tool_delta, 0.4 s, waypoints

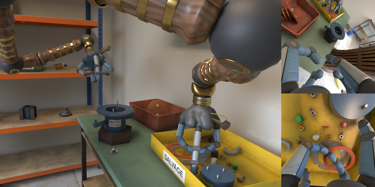R 211 371 716, -1 100 0, -96 -1 29, 5, tips 0 -13 163, 127 0 172, 0 12 163, -131 0 170. L -214 182 1137, 35 65 -68, 29 -76 -58, 14, tips 0 0 178, 34 0 132, 0 -34 132, -34 0 132. Base. Camera 401, 1 22 98, 100 -4 0

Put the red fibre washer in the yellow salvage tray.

R499502507500500500495t500506496i490500505m499492494r501500500 L500500500500500500499t500499500i500500500m500500500r500500500 B500500500
